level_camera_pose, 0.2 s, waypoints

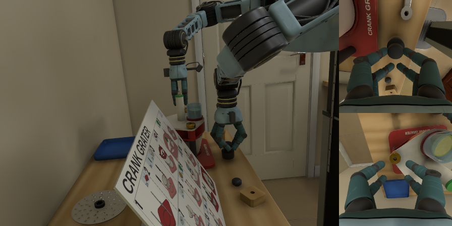R 20 225 969, 0 100 0, -8 0 -100, 42, tips 18 -29 131, 19 29 131, -19 29 131, -19 -29 131. L 160 352 792, 0 100 -1, 99 0 13, 27, tips 19 21 131, 19 -22 131, -19 -9 127, -19 10 127. Base. Camera 414, -3 27 96, 99 10 0
R505556492500600500492500400042t500500500i500500500m500500500r500500500 L540588448500600499599500513027t500500500i500500500m500500500r500500500 B500500500

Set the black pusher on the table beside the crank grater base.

L540591448500600500599500513012t500492498i500514496m500501500r500499500
